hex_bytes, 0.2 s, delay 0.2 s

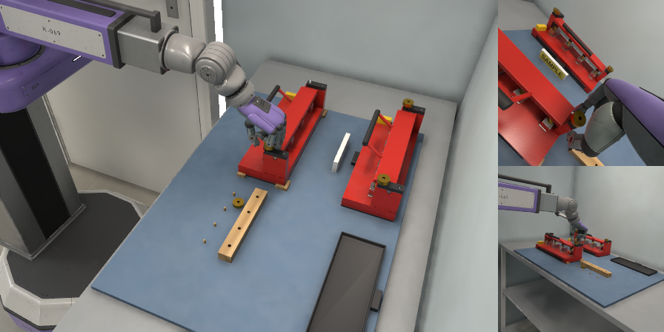R 44 690 792, -1 100 0, 97 1 -22, 17, tips 15 22 122, 15 73 123, 7 36 85, -8 31 75, -18 31 68. Base. Camera 820, 0 69 72, 100 0 0

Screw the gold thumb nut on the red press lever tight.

80480F8087FF7E126ED108008008008008008008008008008097FD8137FA80C807800800800
